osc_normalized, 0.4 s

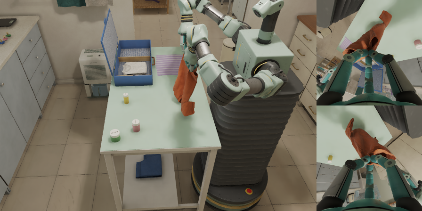R 373 -99 1179, -3 40 -91, -24 88 40, 3, tips 0 -5 148, 8 7 148, -10 8 148. L 372 59 1179, -3 -40 -92, 24 89 -40, 2, tips 0 6 149, 8 -7 149, -8 -7 149. Base. Camera 573 1094 1855, -3 -75 -66, -100 4 -1

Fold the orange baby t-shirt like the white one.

[-0.279, -0.009, -0.016, 0.002, 0.026, -0.002, 1.00, 0.000, 0.000, 0.000, 0.000, 0.000, 0.000, 0.000, 0.000, 0.000, -0.279, -0.003, -0.014, -0.003, 0.028, 0.003, 1.00, 0.000, 0.000, 0.000, 0.000, 0.000, 0.000, 0.000, 0.000, 0.000, 0.000, 0.000, 0.000]
